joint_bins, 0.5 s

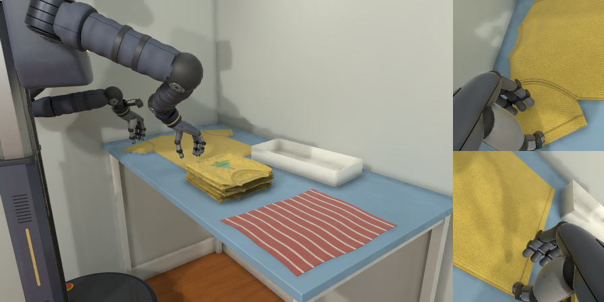R joints 66 23 -113 110 -164 70 -82, 423 -12 52, 0 0 -100, 97 25 0, 38, tips 15 21 124, 21 73 125, 4 74 125, -12 74 122, -28 76 109. L joints -38 -2 -5 134 -35 -74 55, 271 266 51, 0 0 -100, -64 -77 0, 38, tips 15 -21 124, 21 -73 125, 4 -74 125, -12 -74 122, -28 -76 109. Torso joints 802. Base. Camera 157 -1197 442, 31 90 -30, 94 -33 -2

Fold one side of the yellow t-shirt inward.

138 119 109 119 128 118 146 100 128 128 128 128 128 128 128 128 128 128 128 128 128 128 128 129 138 124 119 129 129 142 100 128 128 128 128 128 128 128 128 128 128 128 128 128 128 128 129 128 128 128
